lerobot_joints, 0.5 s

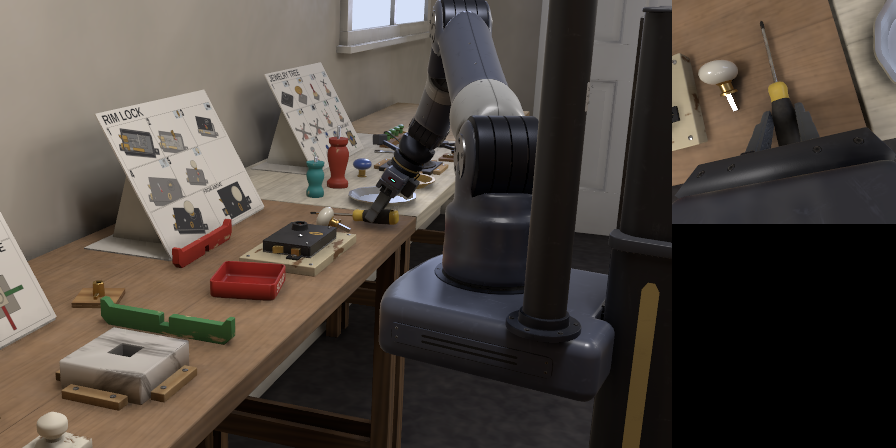R joints 57 69 56 38 48 89, 494 -477 787, 50 7 -87, 17 -99 2, 33. Torso joints 484. Base. Camera -315 1121 1266, 47 -84 -27, -87 -50 2
{"j1.pos": 56.7, "j2.pos": 68.9, "j3.pos": 55.9, "j4.pos": 37.6, "j5.pos": 47.9, "j6.pos": 89.5, "grip.pos": 30, "t1.pos": 483.8, "forward.pos": 0.0, "left.pos": 0.0, "turn_left.pos": 0.0}

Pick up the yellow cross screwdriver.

{"j1.pos": 56.7, "j2.pos": 69.9, "j3.pos": 55.7, "j4.pos": 38.2, "j5.pos": 47.2, "j6.pos": 88.7, "grip.pos": 1, "t1.pos": 483.8, "forward.pos": 0.0, "left.pos": 0.0, "turn_left.pos": 0.0}
